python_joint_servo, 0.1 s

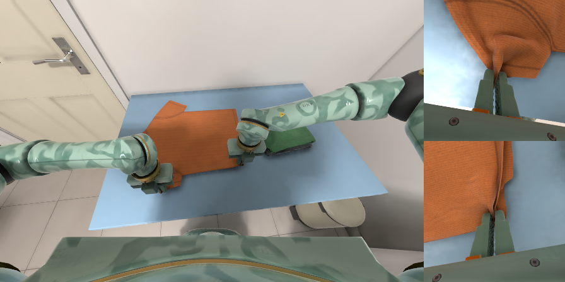R joints 98 30 -114 117 -127 82 -118, 393 -107 27, 1 0 -100, 9 -100 0, 4. L joints 67 48 -86 138 102 -112 131, 290 166 30, -9 -1 -100, 10 -100 0, 5. Torso joints 284. Base. Head 0 56. Camera 159 0 507, 56 0 -83, 0 -100 0
right.servo_j([1.718, 0.518, -1.987, 2.046, -2.210, 1.429, -2.065])
right.gripper.move(0.004)
left.servo_j([1.173, 0.841, -1.502, 2.404, 1.787, -1.953, 2.278])
left.gripper.move(0.005)
torso.move(0.284)
base.move(0.000, 0.000, 0.000)
head.move(0.000, 0.977)

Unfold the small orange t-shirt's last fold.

right.servo_j([1.711, 0.523, -1.995, 2.073, -2.230, 1.429, -2.039])
right.gripper.move(0.007)
left.servo_j([1.151, 0.842, -1.512, 2.413, 1.784, -1.937, 2.279])
left.gripper.move(0.006)
head.move(0.002, 0.978)
